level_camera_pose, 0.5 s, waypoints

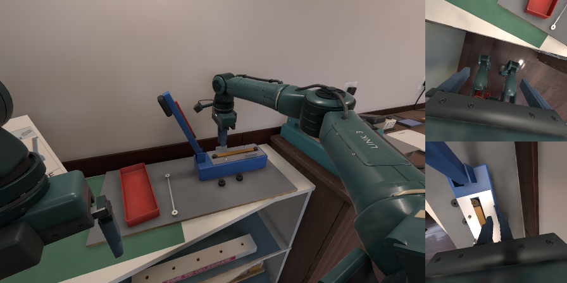R 34 341 582, -1 100 1, -30 -1 95, 15. L -183 248 113, 0 100 0, 87 0 49, 110. Base. Camera 450, 0 51 86, 100 0 0
R509585396499600501470499595015 L454562278500600500587500549110 B500500500

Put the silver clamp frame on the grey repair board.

R508591396499600501470498595015
